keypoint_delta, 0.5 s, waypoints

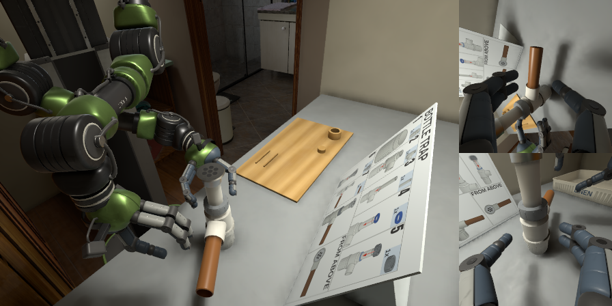R -83 441 446, 23 34 -91, -97 1 -24, 75, tips 0 -47 145, 12 45 146, -12 46 147. L -140 393 283, 64 77 -6, -76 64 8, 54, tips 0 36 145, 12 -35 146, -12 -35 146. Base. Camera 544, -6 59 81, 100 10 0

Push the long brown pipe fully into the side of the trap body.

R490483546503500502494500500t500500500i500500500m500500500 L496495498497504500504498500t500500500i500500500m500499500 B500500500
